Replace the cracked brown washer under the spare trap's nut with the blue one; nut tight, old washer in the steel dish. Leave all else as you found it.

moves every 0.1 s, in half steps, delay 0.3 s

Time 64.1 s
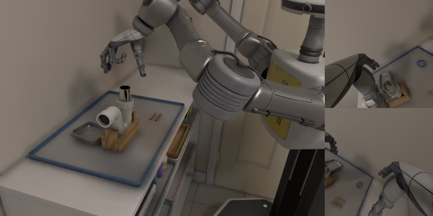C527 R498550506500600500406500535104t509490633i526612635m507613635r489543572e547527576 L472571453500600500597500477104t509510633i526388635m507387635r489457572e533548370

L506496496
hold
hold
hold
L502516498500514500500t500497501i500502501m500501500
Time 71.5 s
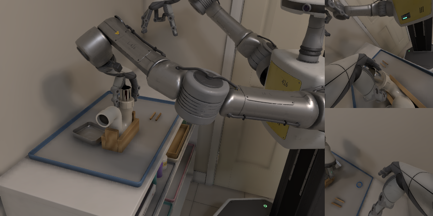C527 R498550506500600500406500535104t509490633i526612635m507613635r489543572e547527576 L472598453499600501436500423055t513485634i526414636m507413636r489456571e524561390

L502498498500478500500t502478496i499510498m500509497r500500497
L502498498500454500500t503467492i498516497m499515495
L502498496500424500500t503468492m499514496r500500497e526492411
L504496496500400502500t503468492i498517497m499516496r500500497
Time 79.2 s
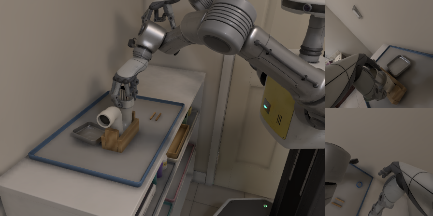C527 R498550506500600500406500535104t509490633i526612635m507613635r489543572e547527575 L472597452500600501544500590050t513483634i526416635m507416635r489454561e536524406

L504498498500488500500t500501500i501500500m500499500
L504498498500510500500i500499500
L504498498500530500500i500499500m500499500
L502498498500562500500t500501500i500499500m500499500e510480452
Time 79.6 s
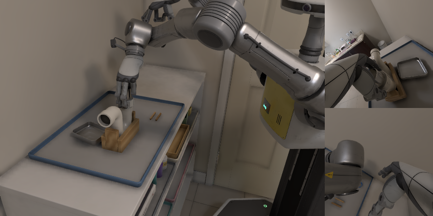C527 R498550506500600500406500535104t509490633i526612635m507613635r489543572e547527575 L472597453500600500513500599053t513485634i526416636m507416636r489454561e536526416

L502498496500590500500t500503500i500497500m500496500
L504498496500606500500t499506500i499494500m500494500r500501503
L504498496502610500500t499504500i499495500r500502506e513496389
L502498498502610500500t500502500r500503507
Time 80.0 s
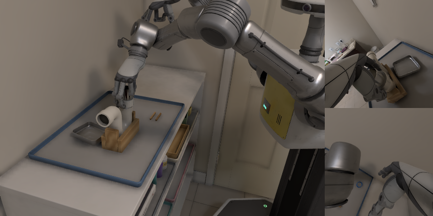C527 R498550506500600500406500535104t509490633i526612635m507613635r489543572e547527575 L472597453500600499550500587056t513486634i527414636m507414636r489454561e538522407

L502498498502610500500r500502507e513520387
L502500498502610500500t500499500
L502498496504608500500r500500503e514538399
L500498496504608500500
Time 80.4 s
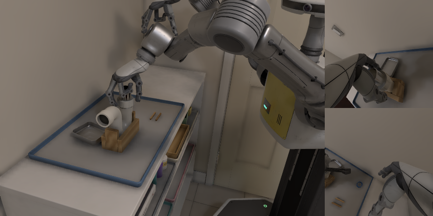C527 R498550506500600500406500535104t509490633i526612635m507613635r489543572e547527576 L472597453501600499596500527065t512490634i526409636m507409636r489457568e541522385

L500496496502608500500
L500498498502602500500
L500498500504598500500r500500501e479570465
L498498500504600500500e459610476
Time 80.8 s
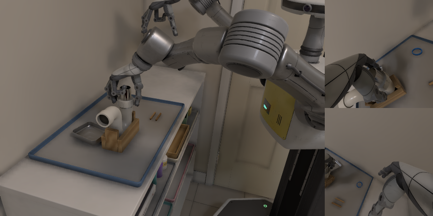C527 R498550506500600500406500535104t509490633i526612635m507613635r489543572e547527576 L472598452501600498588499453064t512489634i526409636m507409636r489457571e543529368

L498498498502604500500
L500500498502608498500m500501500
L504498502502610498500
L504498502502610498500
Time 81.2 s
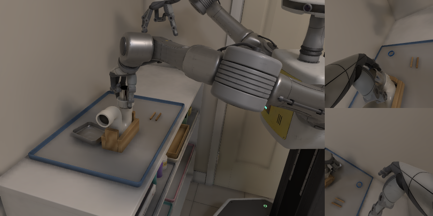C527 R498550506500600500406500535104t509490633i526612635m507613635r489543572e547527576 L471598452499600499537499407064t512489634i526409636m507409636r489457572e537546363

L504498502500608498500m500501500
L504500502500594498500t501496500i500504500m500505500e461518618
L506500502500574498500t501493500i500508500
L506498500498544498500t502491500i500510500m500505500
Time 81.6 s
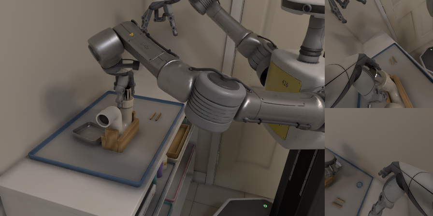C527 R498550506500600500406500535104t509490633i526612635m507613635r489543572e547527575 L471597452499600500463500407063t512489634i526409636m507410636r489457572e527559378

L506498500498518498500t501496500i500505500m500505500
L504498498i500502500m500502500
Lt501485498i499507499m500507498r500499497
L504498498500498500500t502473494i499513497m499512496r500500497
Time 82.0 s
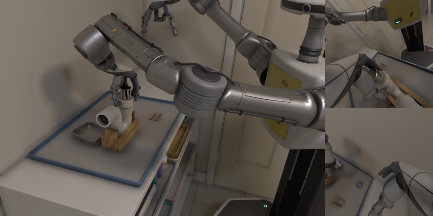C527 R498550506500600500406500535104t509490633i526612635m507613635r489543572e547527575 L472597453500600500433500426053t513484634i526415636m507415636r489457572e524559391

L502498498500480500500t503468492i499516497m499514496r500500497
L502498498500456500500t503467492i499517497m499516496r500500497
L502498496500424500500t502468492i498517497m500515496r500500497e522492413
L504496496500400500500t502470493i498516497m500514496r500500497
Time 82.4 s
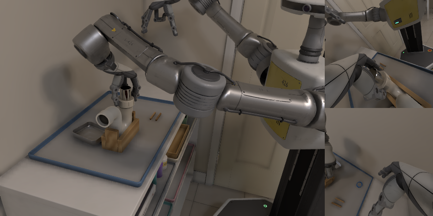C527 R498550506500600500406500535104t509490633i526612635m507613635r489543572e547527575 L472597453500600500436500423050t513483634i526416635m506417635r489457569e524559390

L504496496500386502500t502473494i498515498m500513497r500499497e550460392
L504498496502382502500t502475495i498514498m500511497r500499497
L506498498504386502500t501478496i498512499m500510498r500499497e554422442
L506498500504392502500t501479496r500499497e557382484
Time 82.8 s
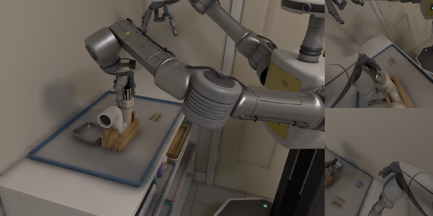C527 R498550506500600500406500535104t509490633i526612635m507613635r489543572e547527576 L471597453500600498494498400050t513483634i526416635m507417635r489456565e531555370

L506496500502398502500t501480496i499511498m500509498e553366522
L506496498500402502500t501481497i499511498r500499498
L504498498500402502500t501481497r500499499
L502498498500396500500t501479496m500510498e504452560
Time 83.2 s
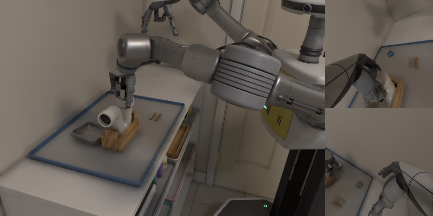C527 R498550506500600500406500535104t509490633i526612635m507613635r489543572e547527576 L472597453501600500565499424050t513483634i526416636m507416635r489455561e542533365

L502498500500388500500t501478496i498512499
L504498500498384502500t501477496e488462603
L504498500498382502500t501476495i498513498m499511497
L504498500498380500500t501476496m499511498e483480631
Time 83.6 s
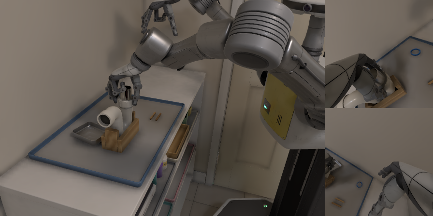C527 R498550506500600500406500535104t509490633i526612635m507613635r489543572e547527575 L472597452501600501599499486050t513483634i526416635m507417635r489454560e545521376

L502498500498380500500t501477496
L502498500496380498500t501477496m500510498
L504498500496386498500t501477496i499512498e477528621
L506498500498404498500t501477496
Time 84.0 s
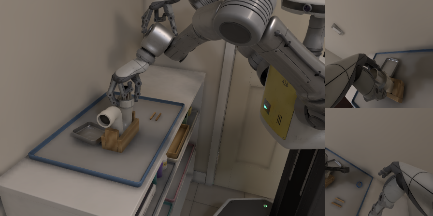C527 R498550506500600500406500535104t509490633i526612635m507613635r489543572e547527575 L472597452500600502577499564050t513483634i526416635m506417635r489454560e542517399

L506498500498426500500t501483497i499509499m500507498
L504498498498458500500t500494500i499503500m500503500
L504498498498486500500t500501500i499500500m499500500
L504498498500510500500i500499500m500499500
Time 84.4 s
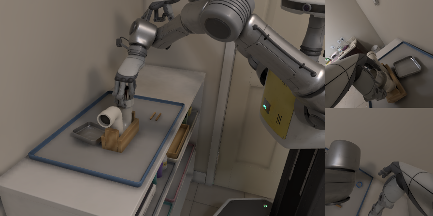C527 R498550506500600500406500535104t509490633i526612635m507613635r489543572e547527575 L472597453500600501520499598050t513483634i526416635m507417635r489454560e539521417

L504498498500528500500i500499500
L502498498500558500500t500500499i500499500m500499500e510480458
L502498498500588500500t500502500i500497500m500497500
L502496496500606500500t499505500i500494500m500493500r500501503
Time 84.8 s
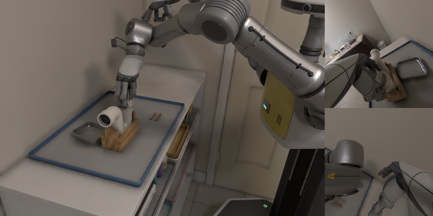C527 R498550506500600500406500535104t509490633i526612635m507613635r489543572e547527575 L472597453500600500521500598054t513486634i526414636m507416635r489454560e539521417

L502498496502610500500t499504500i500495500r500502506e514488391
L502500498502610500500t500502500m500496500r500503507
L502498498502608500500r500502507
L502498498502610500500t500499500m500501500e509528386
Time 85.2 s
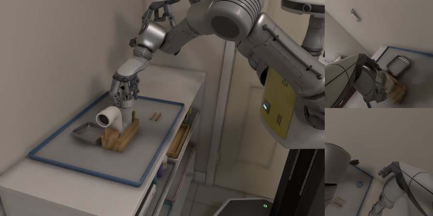C527 R498550506500600500406500535104t509490633i526612635m507613635r489543572e547527575 L472597452500600499578500563063t512489634i526410636m507410635r489455563e542516400

L502498496504610500500r500500503
L502498498504610500500e508538412
L500498496502608500500
L500496498502602502500r500500501
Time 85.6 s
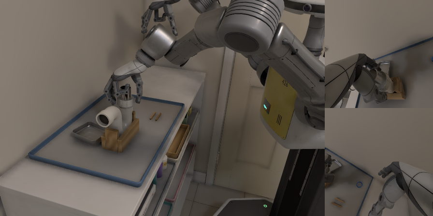C527 R498550506500600500406500535104t509490633i526612635m507613635r489543572e547527576 L472597453501600499600499491064t512489634i526409636m507409635r489457570e544520378

L500496500504598502500e472588449
L500498500504598500500e452622460
L498500496502600498500
L500500496502604498500
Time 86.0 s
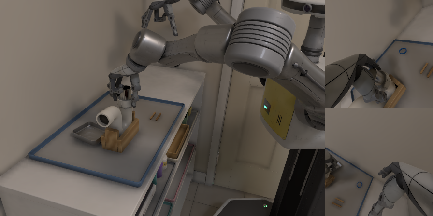C527 R498550506500600500406500535104t509490633i526612635m507613635r489543572e547527576 L472597453499600499568499427063t512489634i526409636m507410635r489457571e543531366

L502498502502608498500
L504498504500610498500
L504498504500610498500e447544614
L504500502500598498500t501496500i500503500m500504500
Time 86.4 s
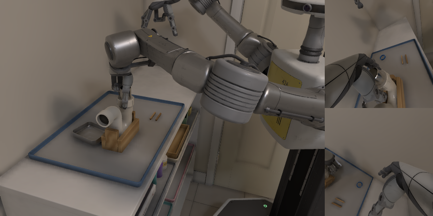C527 R498550506500600500406500535104t509490633i526612635m507613635r489543572e547527576 L471597452499600500504500400063t512489634i526409636m507410635r489457571e533551368

L506498502500578498500t501495500i500507500m500505500
L506500500500550498500t501495500i500510500m500505500
L504498498498524498500t501496500i500505500m500505500
Lt500501500i499500500m500505500
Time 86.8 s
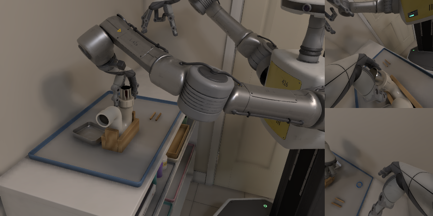C527 R498550506500600500406500535104t509490633i526612635m507613635r489543572e547527576 L471597453499600501441500420058t513486634i526412636m507413635r489457571e525558387

Lt501488499i499506499m500505499r500499499
L504500498500484500500t502476496i499512498m500509497r500500497
L504500498500460500500t503467493i499516497m500513496e510494454
L504498496500432500500t502469493r500500497
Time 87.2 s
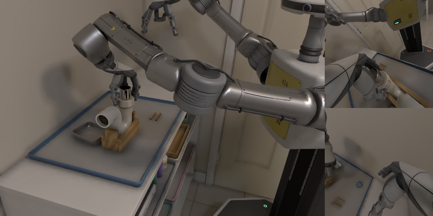C527 R498550506500600500406500535104t509490633i526612635m507613635r489543572e547527576 L472597453500600500432500426053t513485634i525415636m507416636r489457571e524558392

L504496496500410502500t503468492i498518497m500515496r500500497
L504496496502396502500t502469493r500500497e544466396
L504498496502392502500t502470493i498517497r500500497
L504498496502392500500t502472494i498516497m499513497r500499497
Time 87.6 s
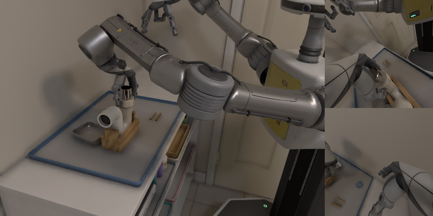C527 R498550506500600500406500535104t509490633i526612635m507613635r489543572e547527576 L471597453500600499468499405050t513483634i526416635m507417635r489456567e528556378

L504498498502396502500t502475495i498514498m499512497r500499497e548424462
L504498500502398502500t501478496i498513498m500510498r500499497e548404492
L506496500502400502500t501479496i498512498m500509498
L506496500502400502500t501480496r500499498
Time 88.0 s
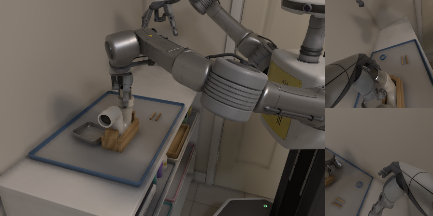C527 R498550506500600500406500535104t509490633i526612635m507613635r489543572e547527576 L471597452501600499541499409050t513483634i526416635m506417635r489456564e538543364

L506498500500398502500t501480497i499511499e510444546
L504498500500394502500t501479497i499512499r500498499
L504496500500392502500t501477496i499513498m500510498e489460583
L504496500498392500500t501477496
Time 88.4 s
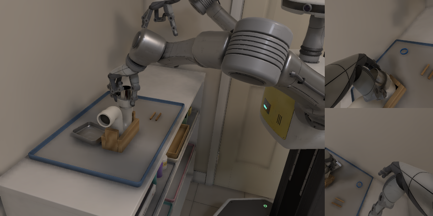C527 R498550506500600500406500535104t509490633i526612635m507613635r489543572e547527576 L472597452501600500590499457050t513483634i526416635m506417635r489455561e544527368

L502498500498392500500t501477496e485472611
L504498502498398500500t501478496
L504498500498414502500t501478496
L504494500498438500500t501478496i498512498
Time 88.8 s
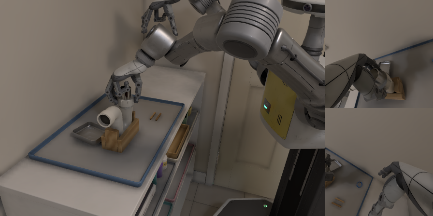C527 R498550506500600500406500535104t509490633i526612635m507613635r489543572e547527576 L472597452501600501595499531050t513483634i527416636m506417635r489453560e542520386

L502490498498466500500t501478496
L504484498t501478496
L504484498t501478496
L504484498t501478496
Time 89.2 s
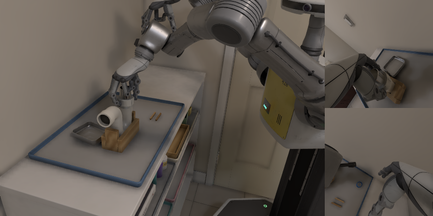C527 R498550506500600500406500535104t509490633i526612635m507613635r489543572e547527575 L472596453500600501572499569050t513483634i526416636m506417635r489453560e541519399

Lt501479496m501508498
Lt500479496
Lt500479496
Lt500479496
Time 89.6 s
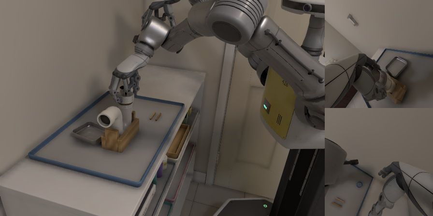C527 R498550506500600500406500535104t509490633i526612635m507613635r489543572e547527576 L472593453500600500571500570050t513483634i526416635m506418635r489453560e541518399

L502490498t500479496
L502466498t500479496e508488508
L502444498t500479496
L504430498t500479496
L502428488500504500500t500479496
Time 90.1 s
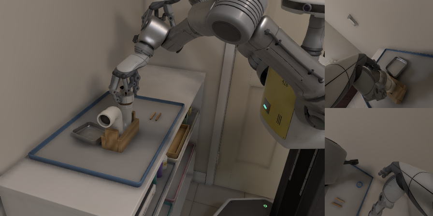C527 R498550506500600500406500535104t509490633i526612635m507613635r489543572e547527576 L472592453500600500571500570050t513483634i526416635m507418635r489453560e542517400

L498428460500514500500t500479496
R498502490500498500500t501505501i500497501m500497500 L495432432500524500500t500479496
R491508470500494500500t501508501i500493501m500494500e489496484 L492436410500532500500t500479496e532488409
R480518449500488500500t502510500i500490500m500491500e489486472 L492440402500534500500t500479496e536494404
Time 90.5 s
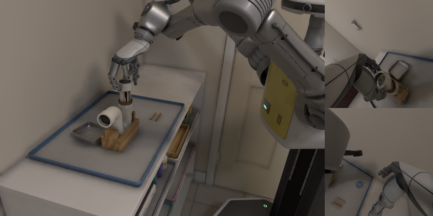C527 R498550506500600500406500535104t509490633i526612635m507613635r489543572e547527575 L472579451500600500573500568050t513483634i526416635m507418635r489453560e546512396

R469528429500484500500t502510500i500490500m500489500e482482457 L492440400500536500500t500479496e538502404
R461534416500480502500t502510500i500491499m500489500e468494445 L494442402500536500500t500479496e536510408
R458536408500478502500t502510500i500491500m500489500 L492442404500534500500t500479496e535512417
R456538408500476502500t501505500i500490500m500489500 L492450414500530500500t500479496e529514431
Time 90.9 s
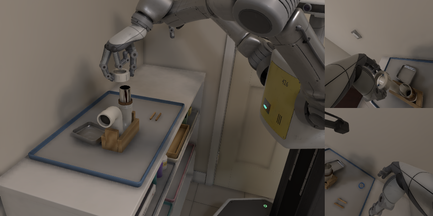C527 R495553500500600500405501530088t510499634i526603636m506605635r489543572e545525570 L470566434500600500586500551050t513483634i526416635m507418635r489453560e554510377

R456540408498476500500t501504500i500495500m500495500 L495462436500522500500t500479496e520512453
R456540410498476500500t501504500i500496500m500496500 L498474462500514502500t500479496e511510474
R456538410498478502500t500506500m500498500r500500499 L501486484t500479496
R458540412498478502500t500499500i500499500m500499500 L502494496500502500500t500479496
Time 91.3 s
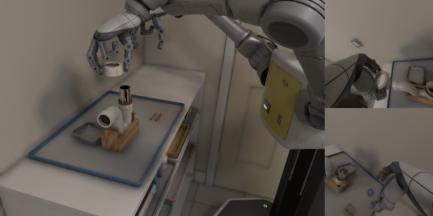C527 R486561481500600501401500515066t512509634i526591636m506592635r489543572e536526558 L468556415500600500596500529050t513483634i526416635m507418635r489453560e561512362

R458542412498476502500t499500500 Lt500479496
R463546423498478502500i500499500m500499500 Lt500479496
R478552449t500501500 Lt500479496
R491546476t500501500 Lt500479496
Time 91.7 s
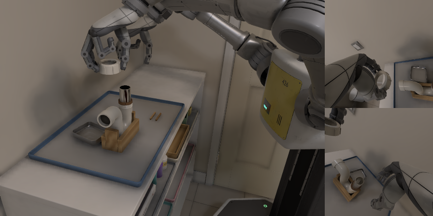C527 R477569463501600500400501499061t512512634i526589636m506589635r489543571e527532544 L467553412500600500597500525050t513483634i526416635m507418635r489453560e562513360

R500526494498498502500 Lt500479496
Lt500479496
Lt500479496
Lt500479496
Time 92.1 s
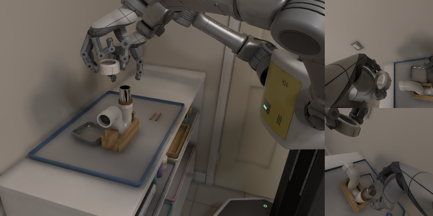C527 R472579453501600500400501491060t512512634i526589636m506589635r489543571e524537539 L467554412500600500597500525050t513483634i526416635m507418635r489453560e562512360

Lt500479496
Lt500479496
R502496504 L502498504t500479496
Lt500479496
Lt500479496
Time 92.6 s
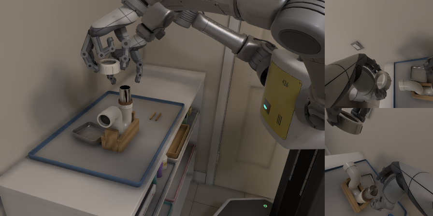C527 R472579453500600500400500490060t512512634i526589636m506589635r489543571e524537539 L467553412500600500597500525050t513483634i526416635m507418635r489453560e562512360

Lt500479496
Lt500479496
R504500500 Lt500479496
R502520502 Lt500479496
R502548502 Lt500479496
R500566504 Lt500479496
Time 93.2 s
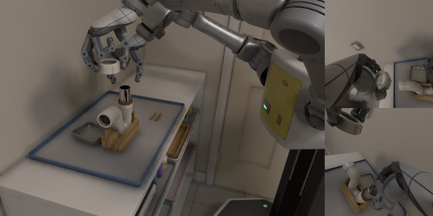C527 R472579454500600500400500490060t512512634i526589636m506589635r489543571e524537540 L467553412500600500597500525050t513483634i526416635m507418635r489453560e562512361

R502568502t500501500i500499500m500499500 Lt500479496
R502558500t501504500i500496500m500495500 Lt500479496
R504544498t501508500i500492500m500492500 L504498502t500479496
R502526500t502510500i500490500m500490500 Lt500479496
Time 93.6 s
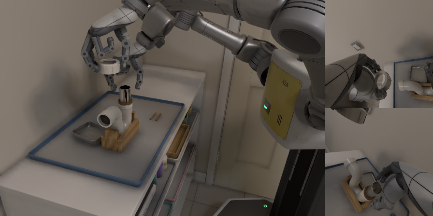C527 R472589454500600500400500490060t512512634i526589636m506588635r489543571e522542541 L467553412500600500597500525050t513483634i526416635m507418635r489453560e561512361

Rt501505500i500495500m500495500 Lt500479496
R502500502t501503500i500495500m500496500 Lt500479496
Ri500498499m500499499 Lt500479496
Rt500508499i499495499m500496499r500501498 Lt500479496
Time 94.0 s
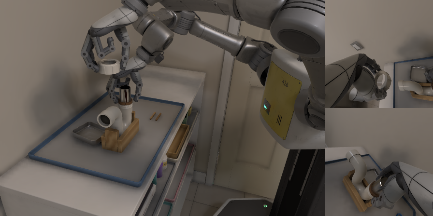C527 R472597453500600500400500490043t514520634i526580636m506580635r489543571e521545541 L467554412500600500597500525050t513483634i526416635m507418635r489453560e562512361

Rt501514497i499493498m500494498r500500497 Lt500479496
Rt501514497r500500497 Lt500479496
Rt501514498i499492499m500493499r500500497 Lt500479496
R502496502t501514498m500493498r500500497 Lt500479496
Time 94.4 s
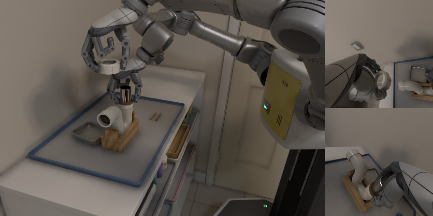C527 R472597453500600500400500490042t514521634i526579635m506579635r489544570e521545541 L467553412500600500597500525050t513483634i526416635m507418635r489453560e562512361

R502478502t501513498r500500497 Lt500479496
R502456500t501514498r500501497 Lt500479496
R502438500t501514497r500501497 Lt500479496
R502434500t501514497r500501497 Lt500479496
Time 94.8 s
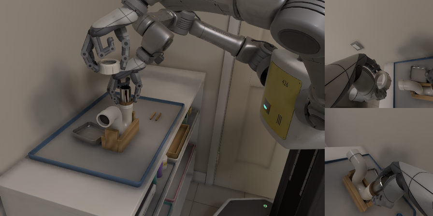C527 R472597454500600500400500490040t514522634i526579635m506578635r489544566e521544541 L467554412500600500597500525050t513483634i526416635m507418635r489453560e562512361

R494428500500500498500t501514497r500501497 Lt500479496
R484430499500496496500t500514498 Lt500479496
R454452494496492492500t500514498r500501499 Lt500479496
R419482489493488486500t500514498r500501499 Lt500479496
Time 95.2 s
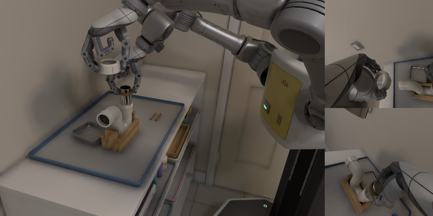C527 R472585453500600500400500490040t514522634i526578635m506578635r489545562e523539540 L467553412500600500597500525050t513483634i526416635m507418635r489453560e562512361

R399516486491484480500t500514497 Lt500479496
R399538484491482478500t500515497m500494499 Lt500479496
R417564487491486484500t500515497 Lt500479496
R440584492494490490500t500514497 Lt500479496
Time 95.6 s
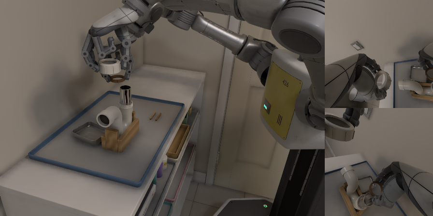C527 R460577452508600497402508484040t514521634i525578635m506577635r489546560e520542532 L468553412500600500597500525050t513483634i526416635m507418635r489453560e561512361

R466598497496492494500t500514497 Lt500479496
R484604501496494494500t500514497 Lt500479496
R496594500496496496500t500514498 Lt500479496
R500574502498498498500t500514498 Lt500479496
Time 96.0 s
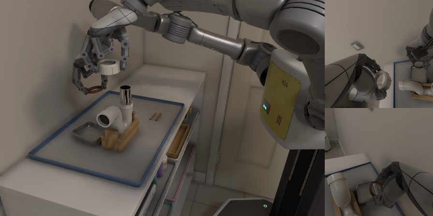C527 R445590449521598494405519474040t514522634i526579636m506578635r489546560e516555522 L467554412500600500597500525050t513483634i526416635m507418635r489453560e562512360

R502542502t500514498 Lt500479496
R504516502t500514497 Lt500479496
R504500500t500514497 Lt500479496
Rt500514497 Lt500479496
